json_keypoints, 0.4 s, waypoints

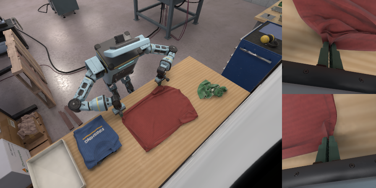R 401 -260 41, 17 0 -98, 1 -100 0, 3. L 356 255 51, -4 1 -100, 2 -100 -1, 5. Base. Camera 1033 -492 1207, -49 36 -80, 62 78 -3
{"right": {"points": [379.9, -260.9, 158.7, 400.8, -248.7, 40.6, 400.9, -272.1, 40.5]}, "left": {"points": [360.8, 253.9, 170.7, 356.4, 242.3, 50.7, 356.0, 266.8, 50.8]}, "base": [0.0, 0.0, 0.000]}

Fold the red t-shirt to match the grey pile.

{"right": {"points": [423.1, -259.1, 185.5, 428.5, -246.5, 65.6, 428.7, -271.9, 65.7]}, "left": {"points": [407.7, 254.0, 207.6, 396.9, 244.8, 88.1, 396.5, 264.8, 88.2]}, "base": [0.1, 0.0, 0.000]}
